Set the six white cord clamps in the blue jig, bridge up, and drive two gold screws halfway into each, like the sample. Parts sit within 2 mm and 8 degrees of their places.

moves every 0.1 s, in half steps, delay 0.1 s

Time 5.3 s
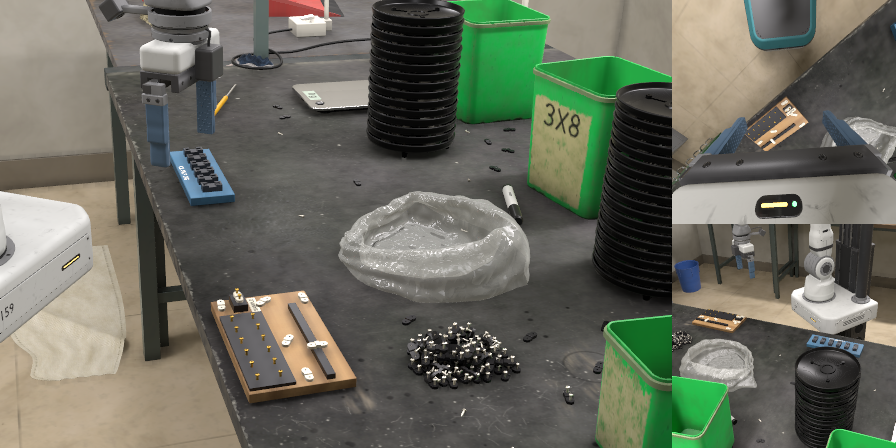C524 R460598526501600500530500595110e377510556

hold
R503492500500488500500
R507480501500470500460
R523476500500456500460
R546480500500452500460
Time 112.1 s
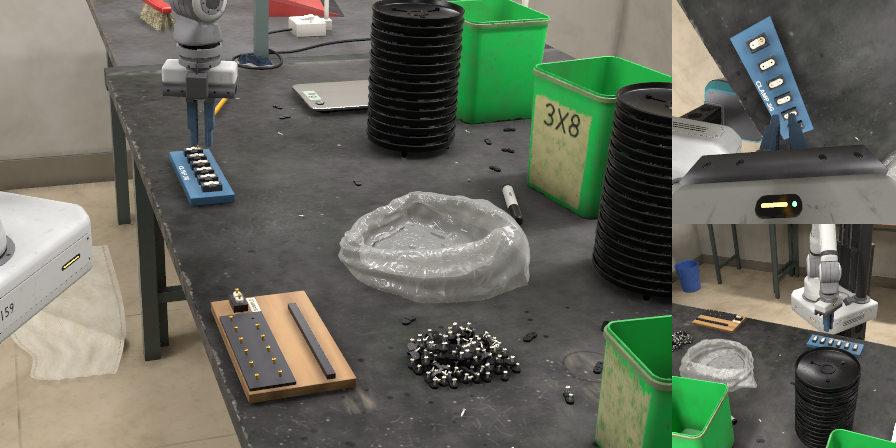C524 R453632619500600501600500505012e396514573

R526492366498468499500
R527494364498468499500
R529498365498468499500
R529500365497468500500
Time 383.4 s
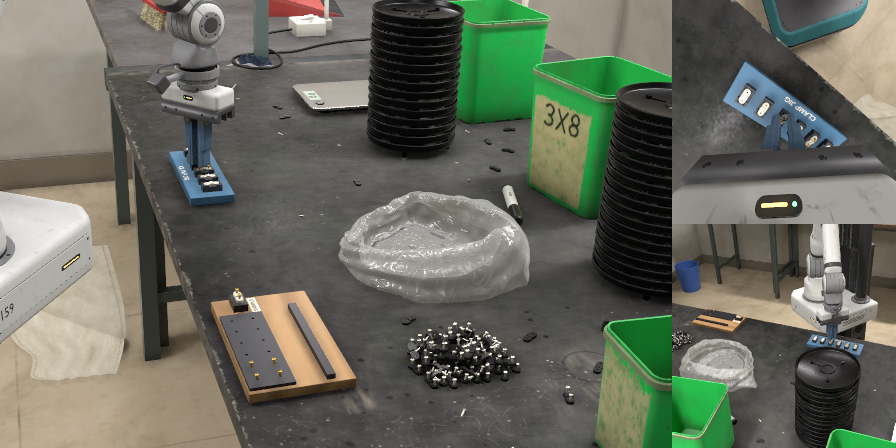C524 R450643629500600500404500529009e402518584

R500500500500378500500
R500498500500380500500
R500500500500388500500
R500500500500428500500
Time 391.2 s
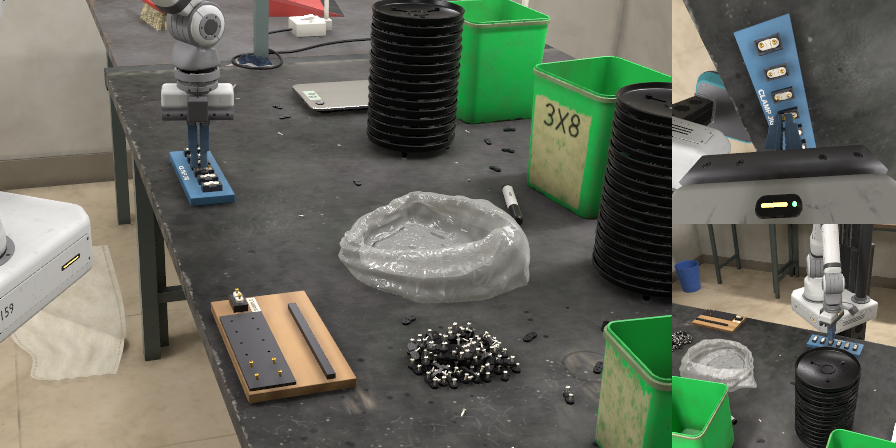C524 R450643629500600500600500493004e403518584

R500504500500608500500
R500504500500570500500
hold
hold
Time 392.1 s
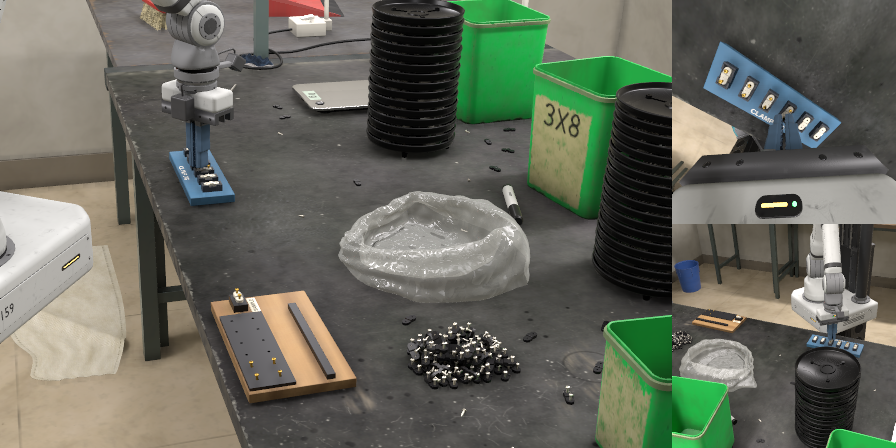C524 R449643629500600500584500445004e402518584

R500498500500500500506
hold
hold
hold
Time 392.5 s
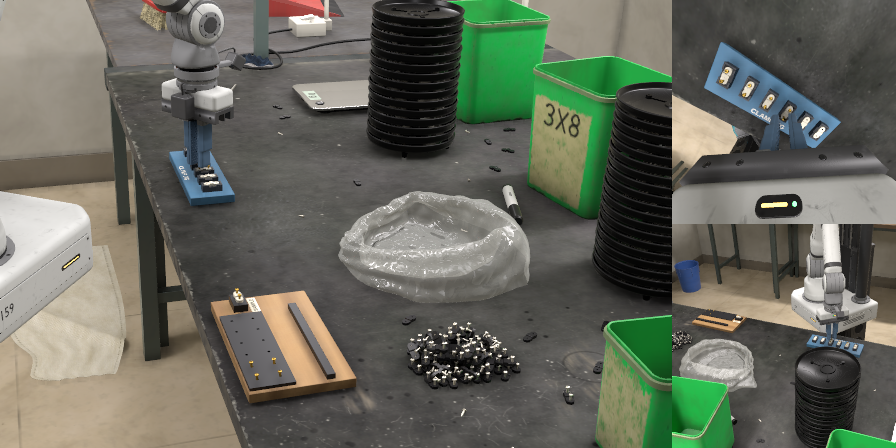C524 R450643629500600500584500445009e402518584

hold
R500500500500494500500
R500500500500456500500
R500500500500416500500
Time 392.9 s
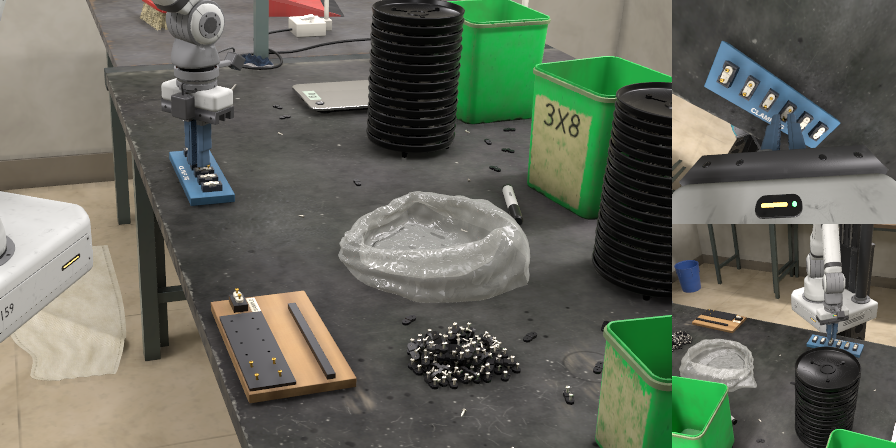C524 R450643629500600500590500456009e402518584

R500500500500394500500
R502500501500390500500
R502500501502390501500
R500500500502392501500
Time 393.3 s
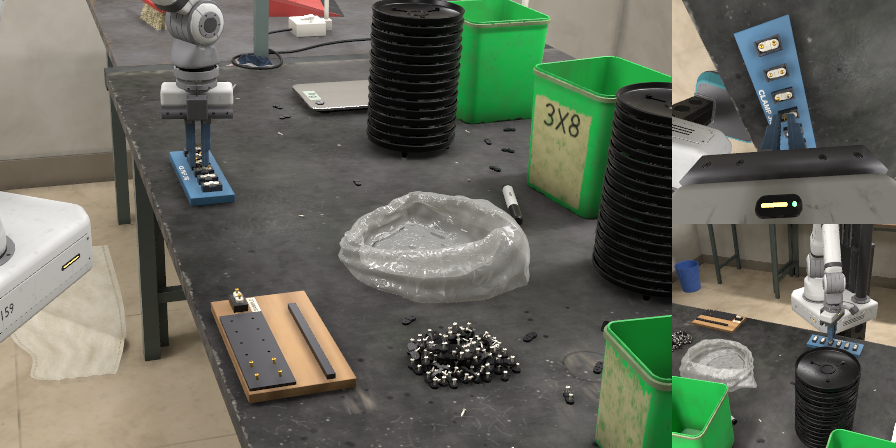C524 R450643629500600500595500532009e402518584

R500500500500392500500
R500500500500390500500
R500500500499390502500
R500500500500390500500
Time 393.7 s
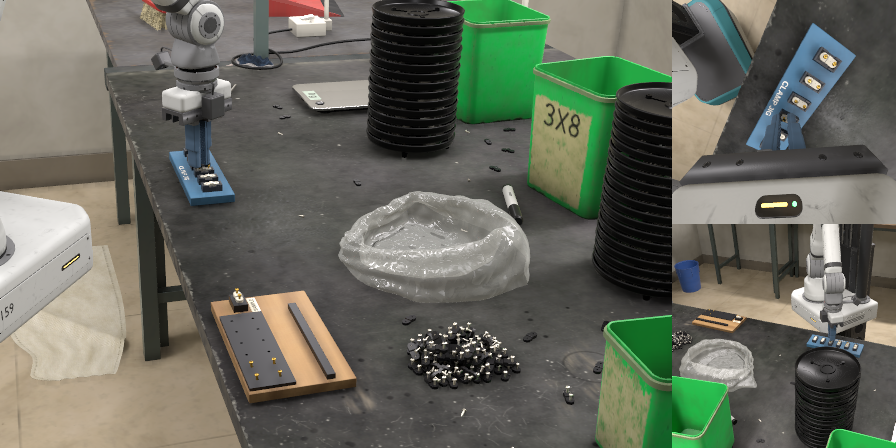C524 R450643629500600500543500590009e402518584

R500500500500390500500
R500498500500398500500
R500500500500436500500
R500500500500476500500
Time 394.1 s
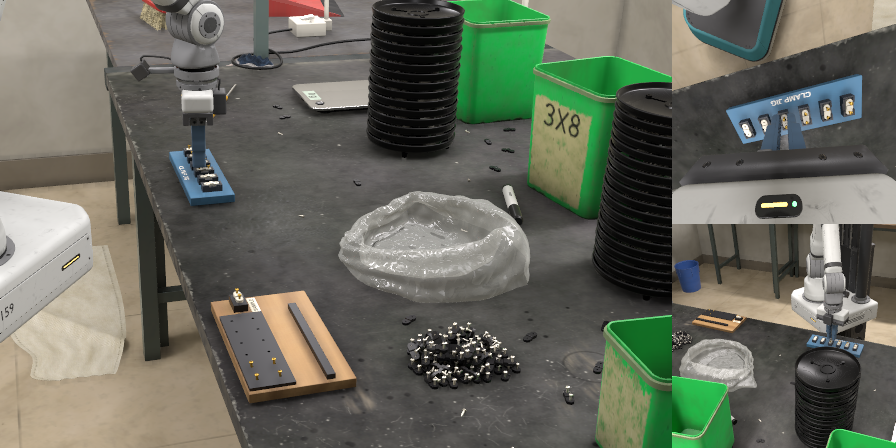C524 R450643629501600500477500597009e402518584

hold
hold
R500500500499456502500
R500500500499410502500
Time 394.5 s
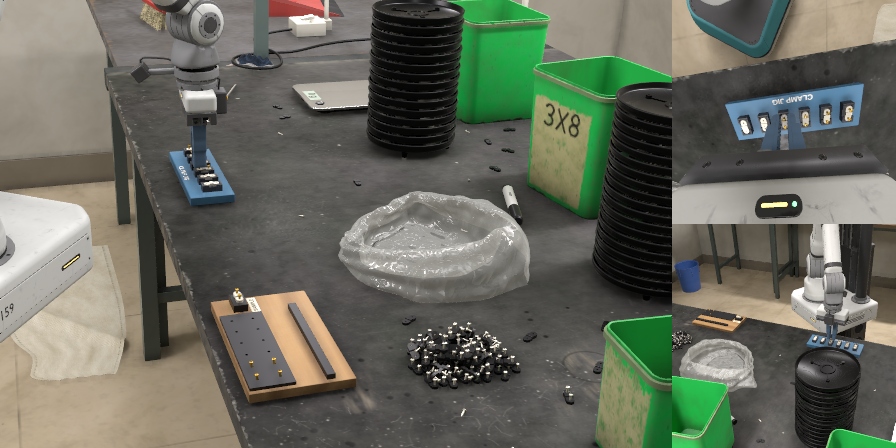C524 R450643629500600500464500593009e402518584

R500500500502392501500
R500500500502392501500
R500500500500390500500
R500500500500396500500
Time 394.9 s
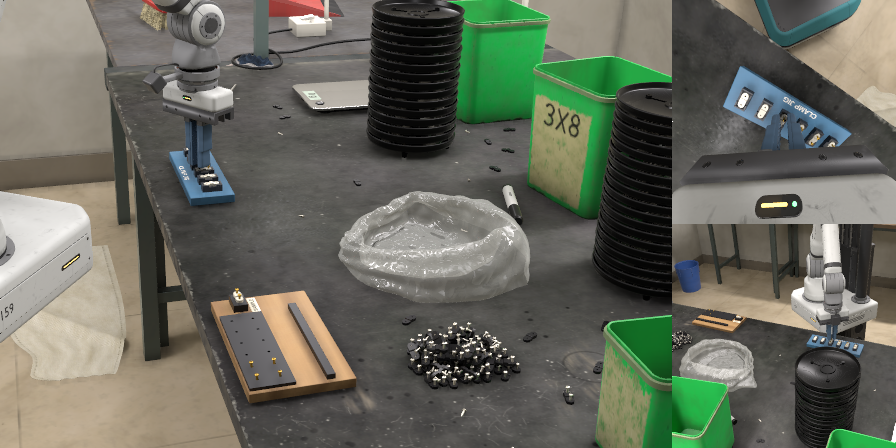C524 R450643629500600500408500540009e403518584

R500500500500424500500
R500500500500456500500
R500500500500480500500
hold
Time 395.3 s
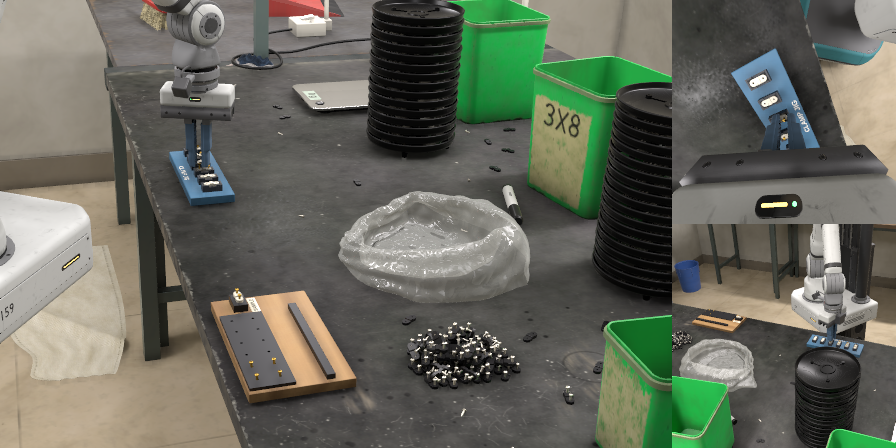C524 R450643629500600500400500502009e403518584

R500500500
hold
R500500500500500500491
hold
hold
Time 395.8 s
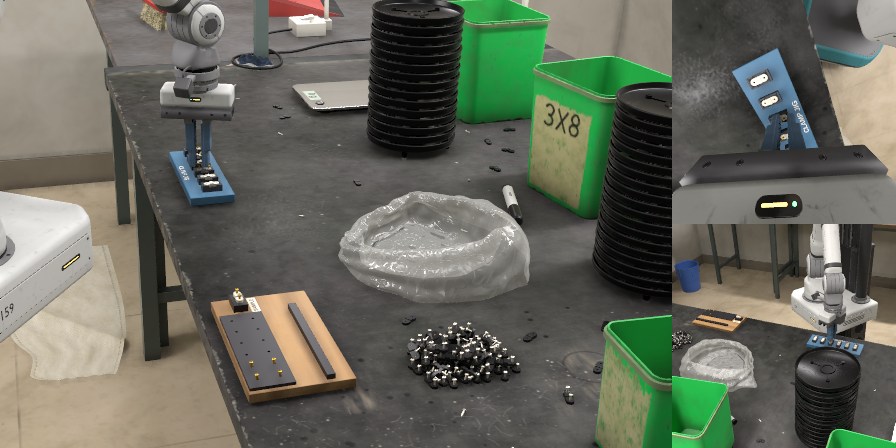C524 R450643629500600500400500502006e403518584

hold
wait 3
R500502500
R500504500500508500500
R500504500500546500500
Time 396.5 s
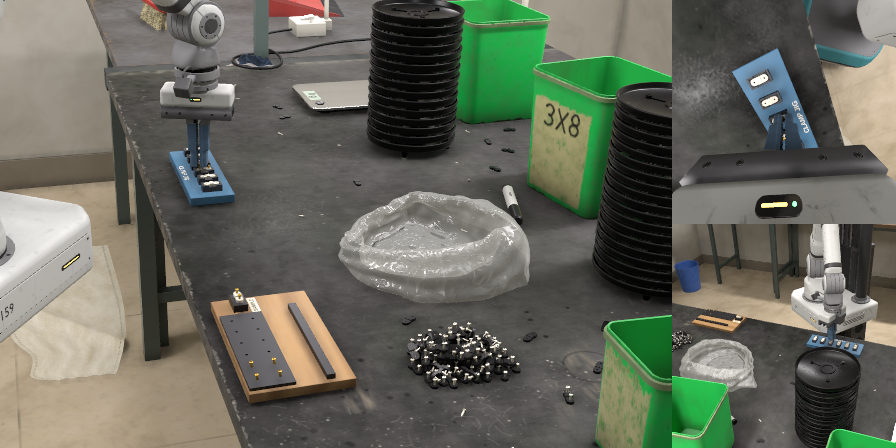C524 R450643629500600500400500502003e403518584

R500504500500588500500
R500504500500610500500
R500504500500614500500
R500504500500614500500
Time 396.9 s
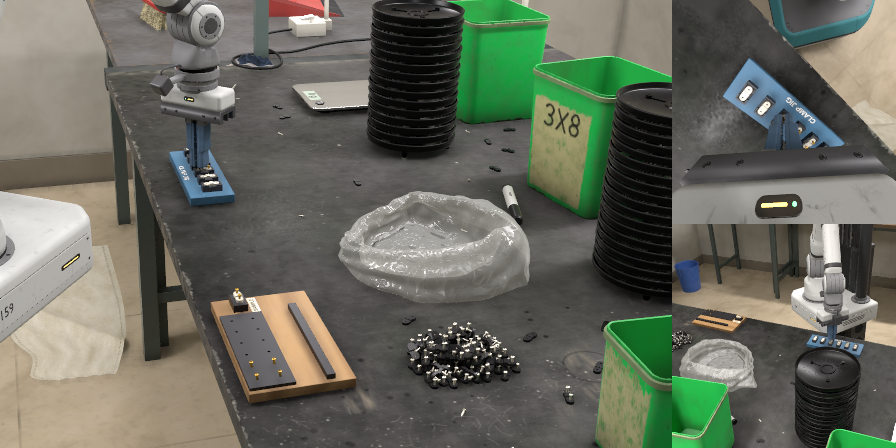C524 R450643629500600500420500560003e403518584

R500504500500614500500
R500504500500614500500
R500504500500614500500
R500504500500614500500
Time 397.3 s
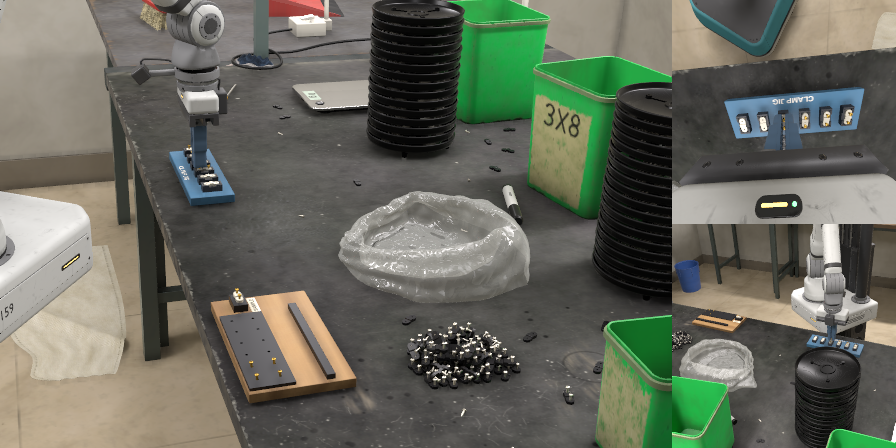C524 R450643629500600500490500599003e403518584

R500504500500614500500
R500504500500614500500
R500504500500614500500
R498504499500614500500
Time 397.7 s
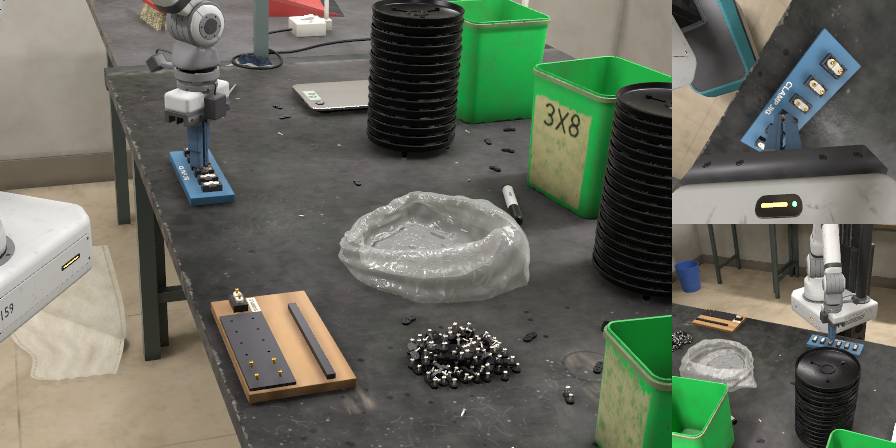C524 R450643629500600500566499575003e403518584

R498504499499614502500
R500504497499614502500
R500504497497614500500
R498504499498614499500
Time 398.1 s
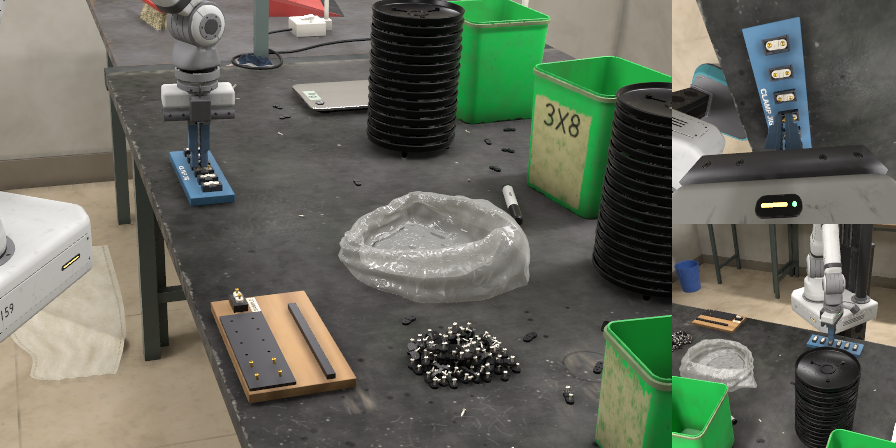C524 R450643629500600500600500503003e403519584

R500504500498606499500
R500504497500568500500
R500504497499528502500
hold
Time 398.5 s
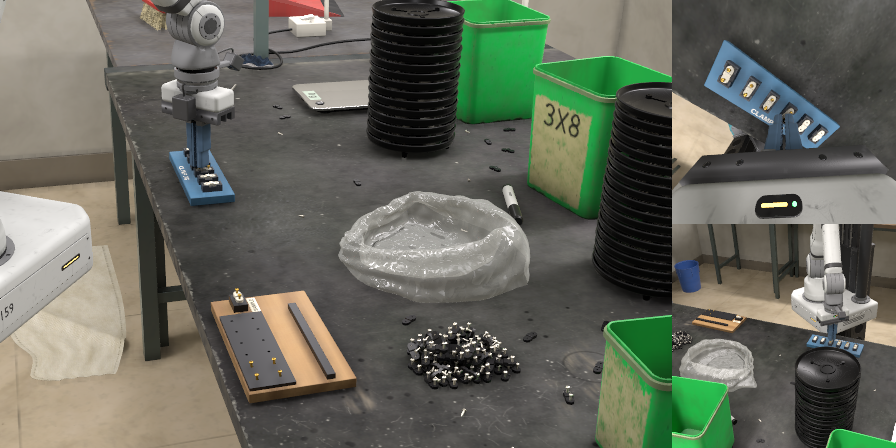C524 R450643629500600501584500446003e403518584

hold
R498500499
R498498499
R498496499500500500500
R501498498500500500510
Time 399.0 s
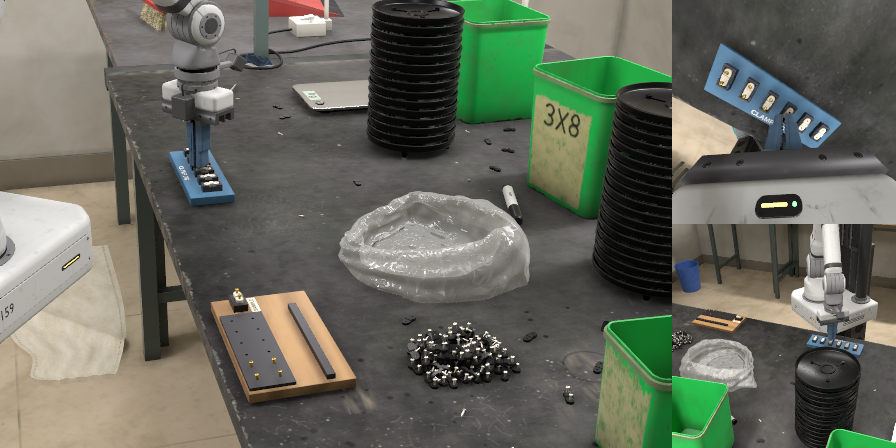C524 R450643629500600500583500445003e402518584

R501498498500500500506
hold
hold
R500500500500492500500
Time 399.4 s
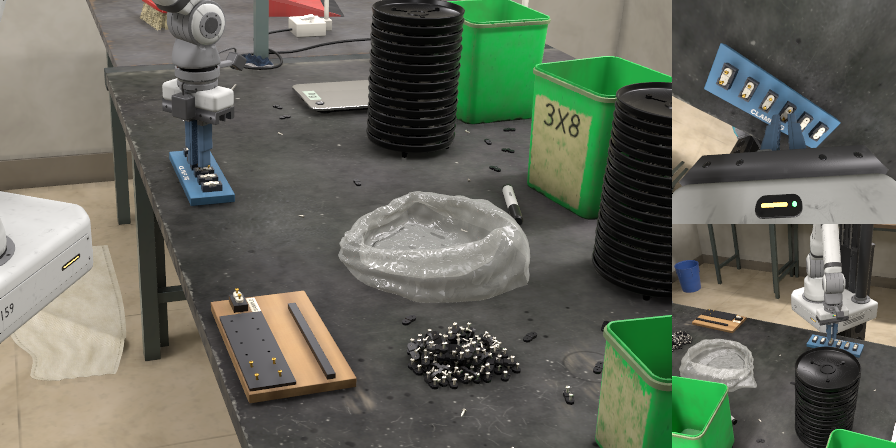C524 R450643629500600500583500445009e402518584

R500500503500452500500
R499500504500410500500
R498500506500388500500
R496500505500384500500
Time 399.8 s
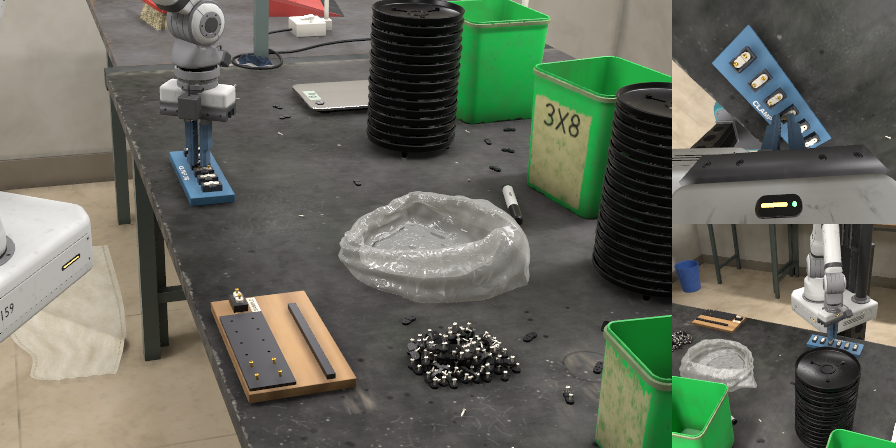C524 R450643630500600500600500496009e402518585

R495500504500384500500
R493500502502384501500
R496500499502382501500
R496500495500382500500
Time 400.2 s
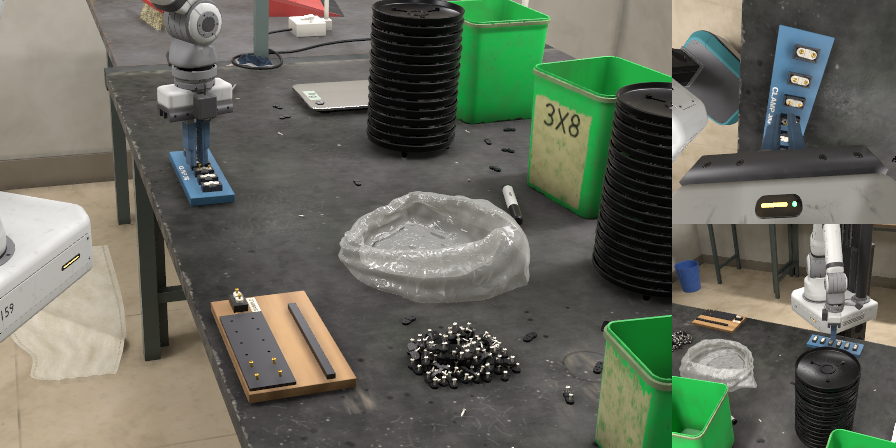C524 R448643630500600500569500573009e402518584

R496500495500382500500
R496498495499384502500
R501500493499384502500
R502500491500384500500
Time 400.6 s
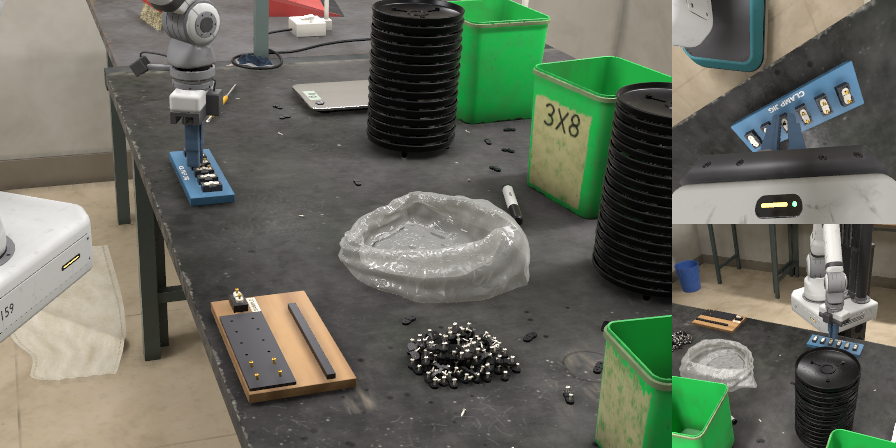C524 R448643629500600500490500600009e402518584

R502502491500382500500
R502502494500382500500
R505502496499382502500
R505502496499390502500
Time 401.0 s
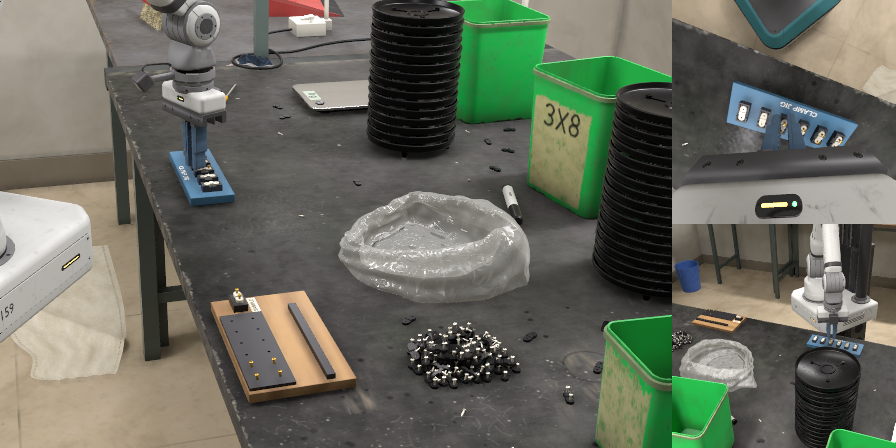C524 R449643628500600500418500558009e402518583

R504500498502420501500
R503500500502454501500
R501500498500480500500
R500500500
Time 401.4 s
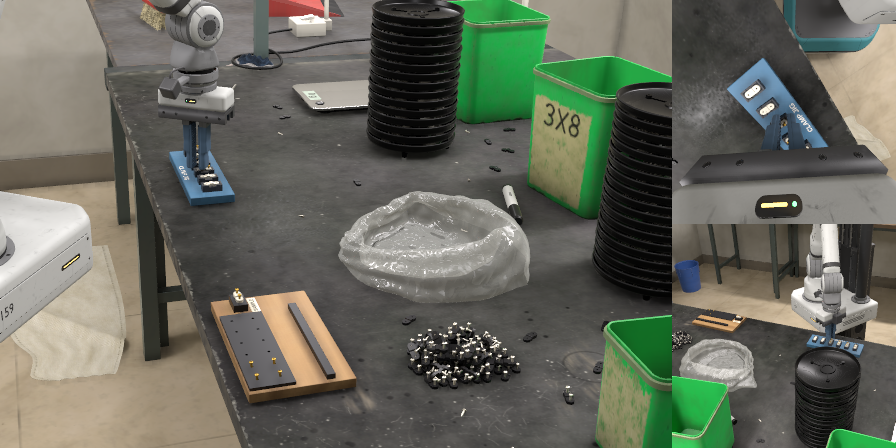C524 R449643627500600500402500520009e402518583

hold
hold
R500500500500500500491
hold
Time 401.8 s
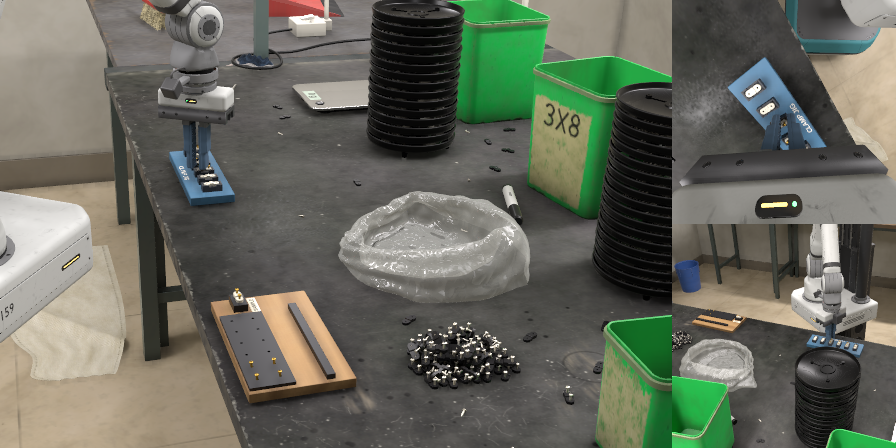C524 R449643628500600500402500520008e402518583

hold
hold
hold
R500502500
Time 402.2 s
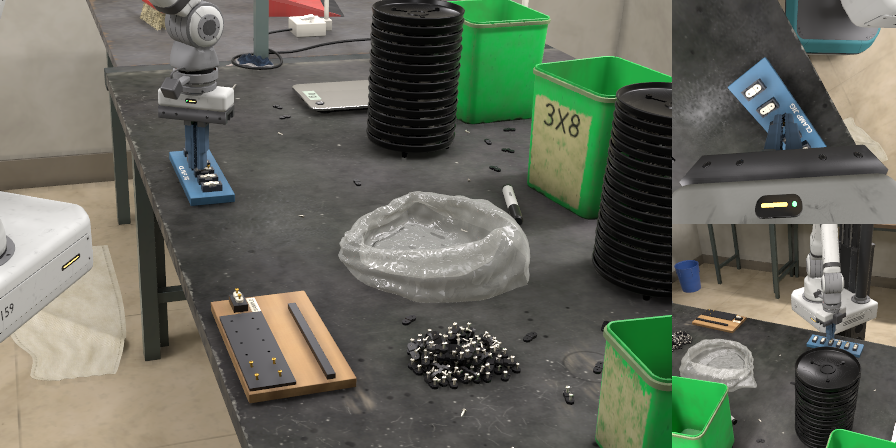C524 R449643627500600500402500520004e402518583

R500504500500508500500
R497504500500546500500
R496504502500590500500
R495504504498612499500
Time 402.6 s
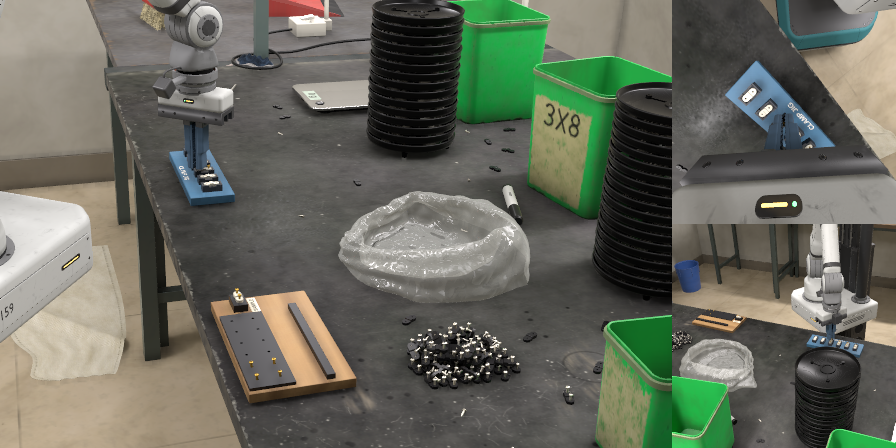C524 R449643628500600500414500550004e402518583

R496504505498616499500
R496504505500616500500
R498504506500616500500
R499504507500616500500
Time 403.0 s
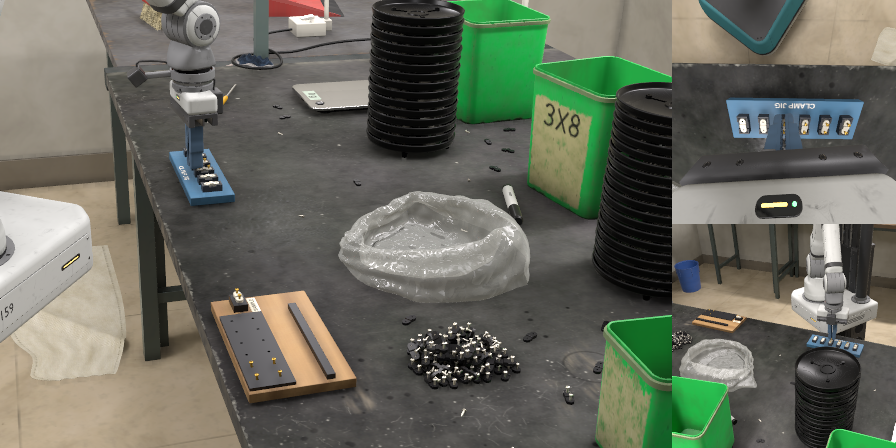C524 R448643629500600500479500598004e402518584

R501504506500616500500
R502504507500616500500
R504504505500608500500
R503504502500570500500
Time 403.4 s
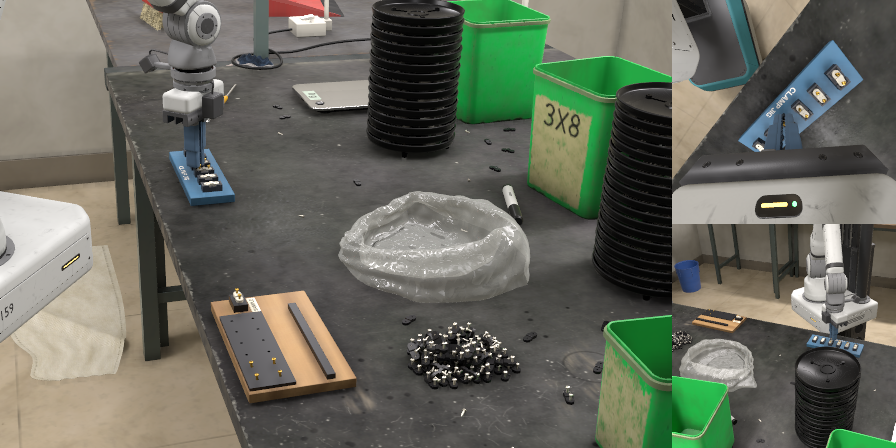C524 R448643630500600500557500582004e402519585

R500504500500528500500
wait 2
R501502498
R501500498500500500510
R501500498500500500506
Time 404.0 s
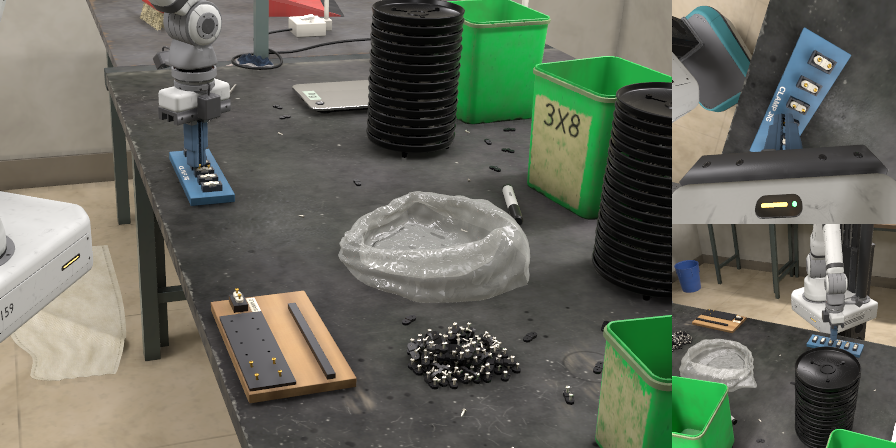C524 R448643631500600500567500574004e402519585

hold
hold
R500500500500494500500
R497498498500456500500
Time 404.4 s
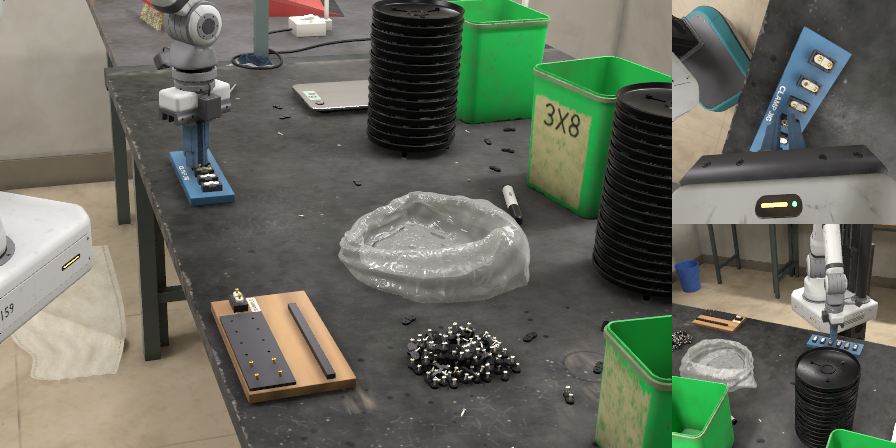C524 R448644630500600500565500576009e402519585

R496498495500416500500
R498498493500394500500
R499500494500390500500
R499500494500390500500
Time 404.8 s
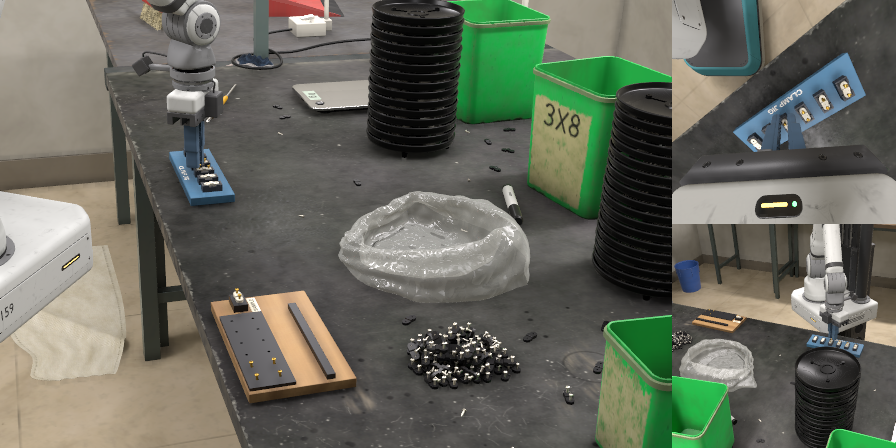C524 R448643629500600500502500600009e402518584

R501500493500390500500
R503500492499390502500
R505500494499390502500
R505500496500390500500
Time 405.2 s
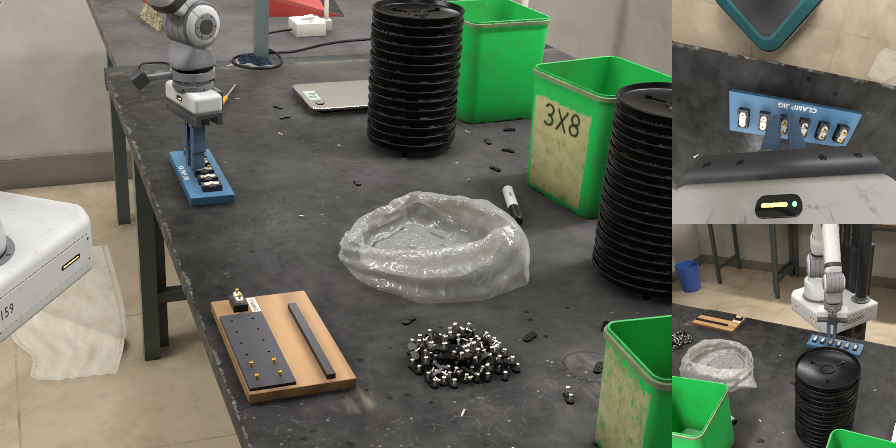C524 R449643628500600500429500571009e402518584

R504500498502394501500
R504500498500422500500
R503502500500456500491
R500500500500480500500
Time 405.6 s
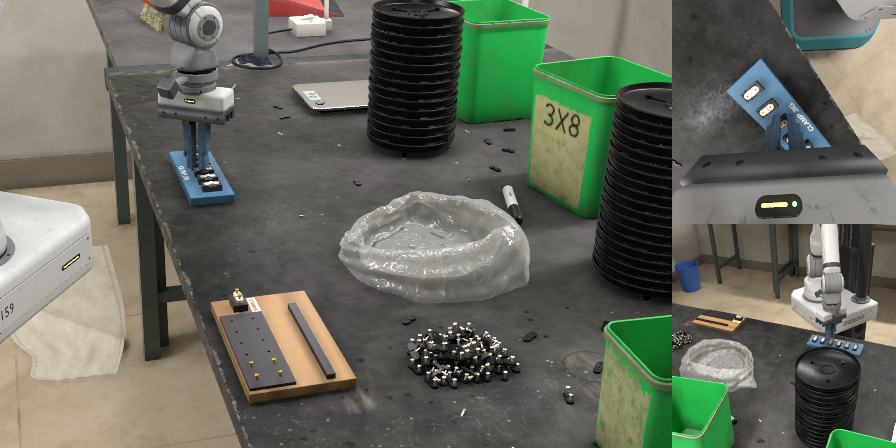C524 R449644628500600500402500521009e402518583

hold
hold
R500500500
hold
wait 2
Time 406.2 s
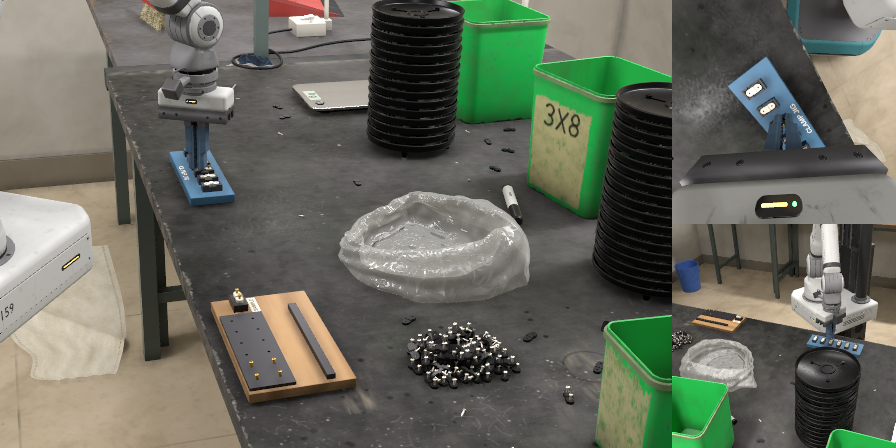C524 R449643628500600500402500518004e402518583

hold
R500502500
R500504500500508500500
R497504500500546500500
R494504501500590500500
R495504504500612500500
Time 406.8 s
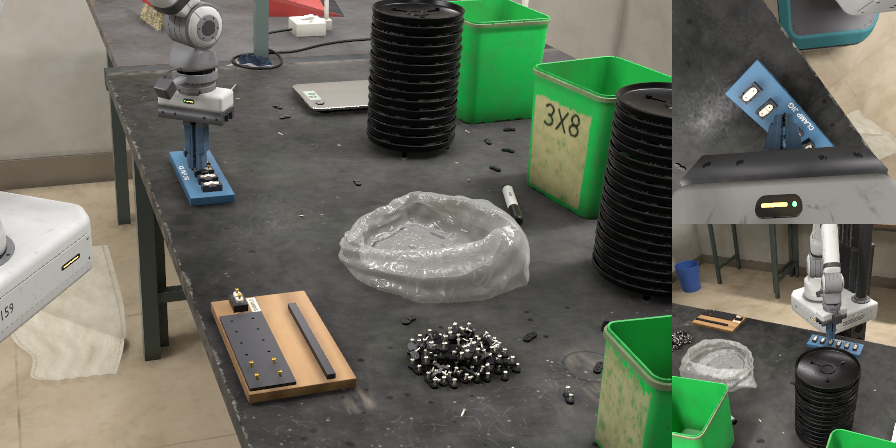C524 R449644628501600501413500549004e402518583

R495504504499616502500
R496504505499616502500
R498504506500616500500
R498504506500616500500
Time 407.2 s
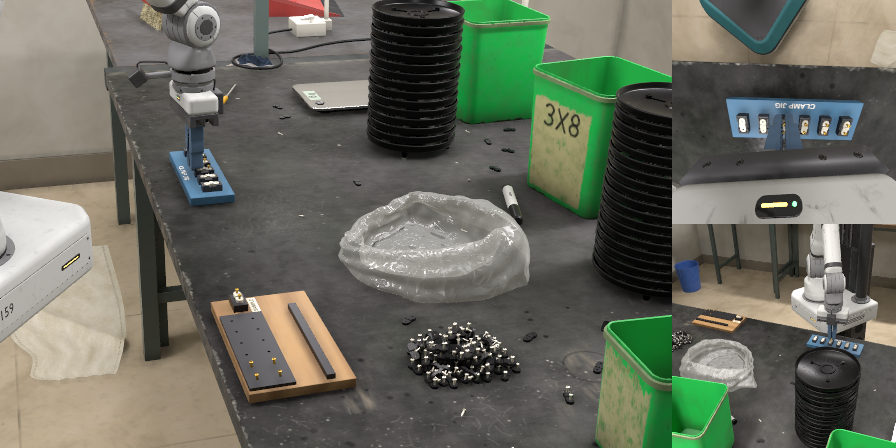C524 R448644629500600500478500597004e402518584

R501504506500616500500
R501504506499616502500
R502504504499608502500
R502504501500570500500
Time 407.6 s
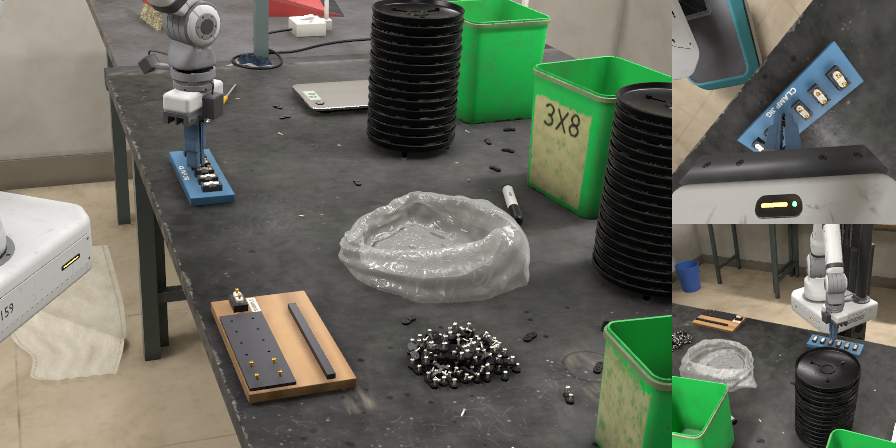C524 R448644630500600500556500583004e402519585

R500504500500528500500
hold
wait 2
R501500498500500500510
R501500498500500500506
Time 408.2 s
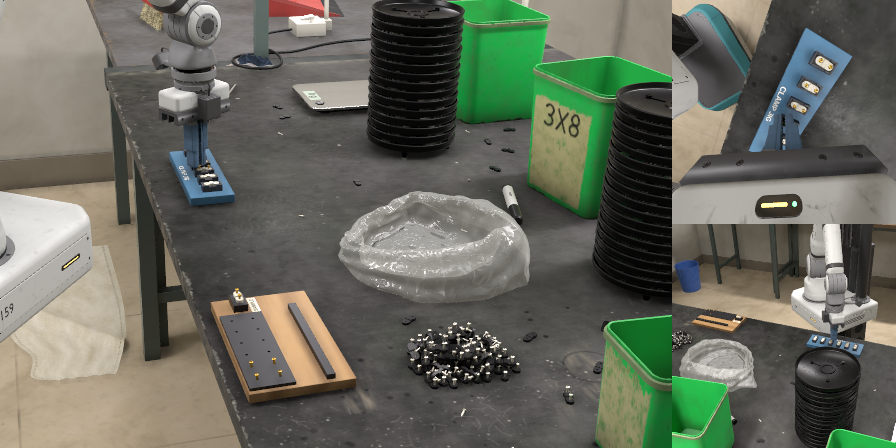C524 R448644631500600500565500576004e402518585

hold
hold
R498500499500494500500
R497498498500456500500
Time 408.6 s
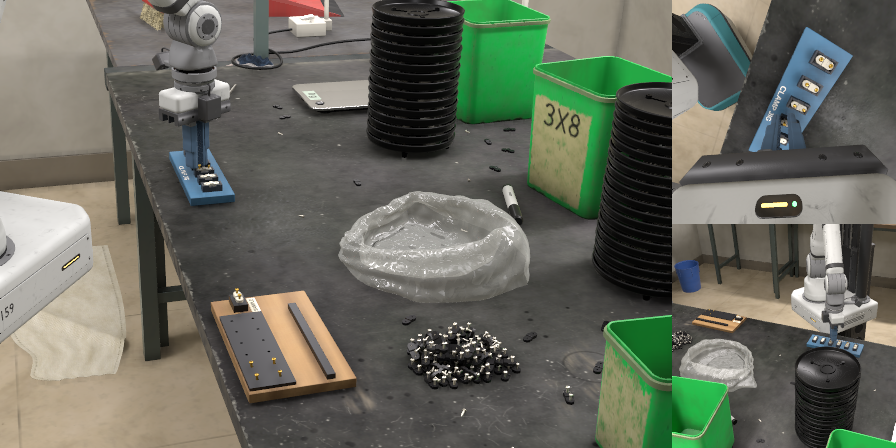C524 R448644630500600500564500577009e402518585

R498496496500416500500
R499498494499396502500
R498500493499392502500
R499500494500390500500
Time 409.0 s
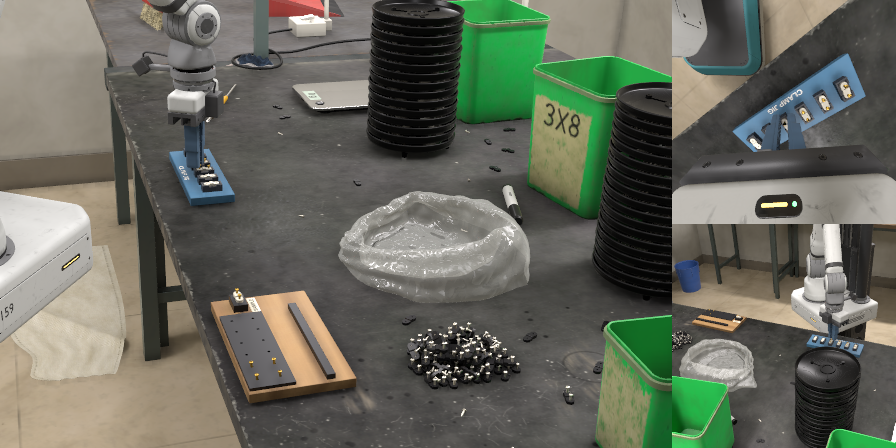C524 R448643629500600500501500600009e402518584

R501500493500390500500
R503500492500390500500
R504502495502390501500
R505500496502390501500
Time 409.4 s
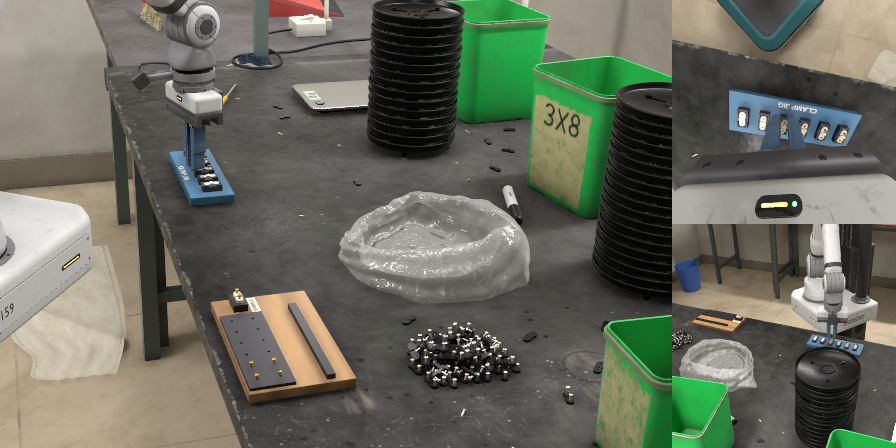C524 R448643628500600500428500570009e402518583

R505500496500396500500
R504500498500424500500
R503500500500456500490
R502500501500482500500
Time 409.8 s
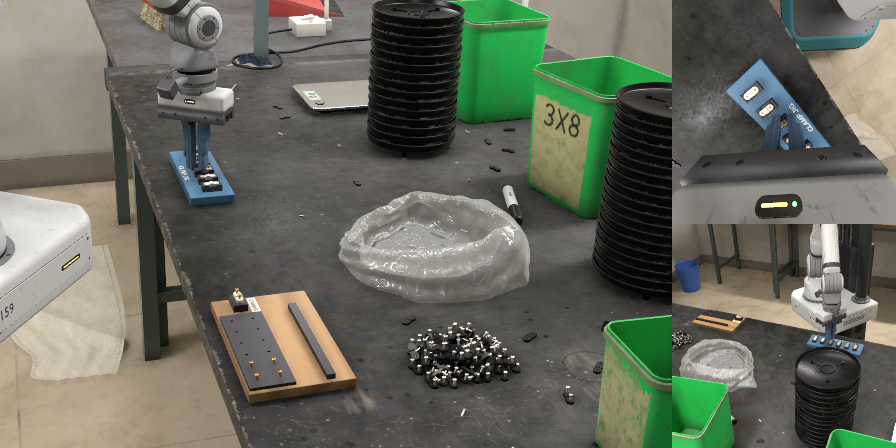C524 R449644628500600500402500521009e402518583

R500500500
hold
R500500500500500500500
hold
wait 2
